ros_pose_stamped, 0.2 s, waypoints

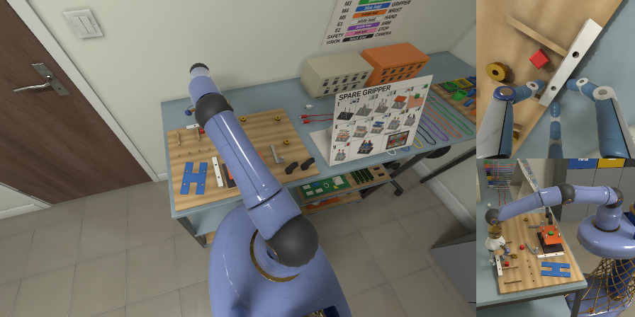R 682 94 33, 0 0 -100, 100 0 0, 42, tips 0 -29 147, 26 14 147, -26 14 147. Base. Head -15 57. Camera 8 133 728, 52 -14 -84, -27 -96 0
pose: {position: {x: 0.6821, y: 0.0944, z: 0.0330}, orientation: {x: -0.708, y: -0.706, z: -0.001, w: 0.001}}
gripper: {position: 0.0424}
thumb: {thumb_x: 0.0000, thumb_y: -0.0290, thumb_z: 0.1468}
index: {index_x: 0.0255, index_y: 0.0144, index_z: 0.1470}
middle: {middle_x: -0.0256, middle_y: 0.0143, middle_z: 0.1469}
base: {forward: 0.0000, left: 0.0000, turn_left: 0.000}
head: {pan: -0.269, tilt: 0.999}

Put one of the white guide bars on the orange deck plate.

pose: {position: {x: 0.6822, y: 0.0945, z: 0.0313}, orientation: {x: -0.708, y: -0.707, z: -0.002, w: 0.001}}
gripper: {position: 0.0421}
thumb: {thumb_x: 0.0000, thumb_y: -0.0291, thumb_z: 0.1468}
index: {index_x: 0.0256, index_y: 0.0145, index_z: 0.1470}
middle: {middle_x: -0.0256, middle_y: 0.0144, middle_z: 0.1468}
base: {forward: 0.0001, left: 0.0000, turn_left: 0.000}
